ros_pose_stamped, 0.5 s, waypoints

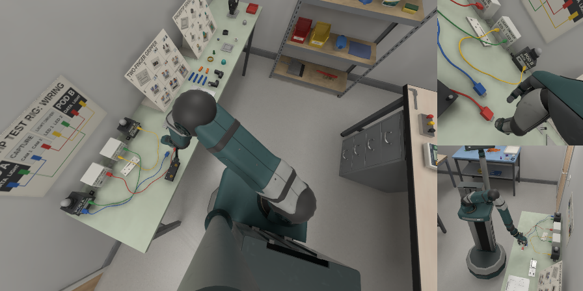R 233 527 77, 18 0 -98, 10 99 1, 23, tips 15 21 124, 15 73 126, 6 43 74. Base. Camera -7 188 894, 35 10 -93, 27 -96 0
pose: {position: {x: 0.2333, y: 0.5275, z: 0.0769}, orientation: {x: 0.052, y: 0.995, z: 0.003, w: 0.088}}
gripper: {position: 0.0226}
thumb: {thumb_x: 0.0149, thumb_y: 0.0208, thumb_z: 0.1244}
index: {index_x: 0.0153, index_y: 0.0734, index_z: 0.1257}
middle: {middle_x: 0.0062, middle_y: 0.0435, middle_z: 0.0742}
base: {forward: 0.0000, left: 0.0000, turn_left: 0.000}

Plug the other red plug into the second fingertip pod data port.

pose: {position: {x: 0.2306, y: 0.5256, z: 0.0607}, orientation: {x: 0.044, y: 0.995, z: -0.004, w: 0.090}}
gripper: {position: 0.0225}
thumb: {thumb_x: 0.0151, thumb_y: 0.0206, thumb_z: 0.1243}
index: {index_x: 0.0153, index_y: 0.0714, index_z: 0.1257}
middle: {middle_x: 0.0061, middle_y: 0.0437, middle_z: 0.0742}
